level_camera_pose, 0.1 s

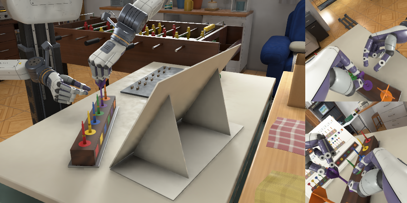R -223 342 888, 96 27 -3, -3 0 -100, 7, tips 15 31 124, 15 63 126, 7 43 74, -10 40 66, -22 39 59. L -173 305 879, -18 97 19, 65 -3 76, 0, tips 16 -31 124, 18 -45 124, 6 -45 63, -10 -43 56, -22 -42 50. Base. Camera 448, 0 40 92, 100 0 0
R444586472596527497497500400007t500500500i500500500m500500500r500500500l500500500 L457576470482597519565497576000t500500500i500500500m500500500r500500500l500500500 B500500500

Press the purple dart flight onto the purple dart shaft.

R444586472596527497497500400008 L457576470482596520565497576000t505474490i504521488
